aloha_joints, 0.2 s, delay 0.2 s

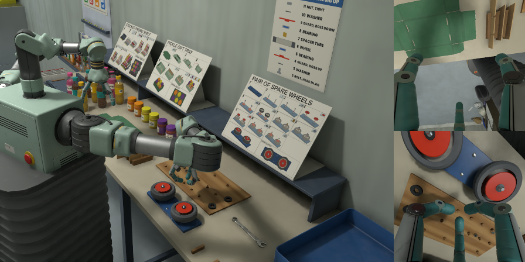R joints 86 73 -99 124 -127 96 130, 372 -367 74, 0 -1 -100, 31 95 -1, 20, tips 0 -18 132, 16 9 133, -16 9 132. L joints 108 40 -95 104 -113 114 -64, 479 192 248, 0 0 -100, 0 -100 0, 142, tips 0 82 147, 71 -41 147, -71 -41 147. Torso joints 411. Base. Camera -640 -1026 923, 76 46 -46, 54 -84 4
[1.876, 0.698, -1.656, 1.817, -1.974, 1.988, -1.110, 1.00, 0.000, 0.082, 0.147, 0.071, -0.041, 0.147, -0.071, -0.041, 0.147, 1.504, 1.281, -1.726, 2.158, -2.224, 1.683, 2.269, 0.14, 0.000, -0.018, 0.132, 0.016, 0.009, 0.133, -0.016, 0.009, 0.132, 0.411, 0.000, 0.000, 0.000]

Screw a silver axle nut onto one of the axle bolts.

[1.875, 0.699, -1.655, 1.819, -1.974, 1.986, -1.108, 1.00, 0.000, 0.082, 0.147, 0.071, -0.041, 0.147, -0.071, -0.041, 0.147, 1.479, 0.991, -1.661, 1.883, -2.196, 1.714, 2.440, 0.14, 0.000, -0.018, 0.132, 0.015, 0.009, 0.133, -0.016, 0.009, 0.132, 0.412, 0.000, 0.000, 0.000]
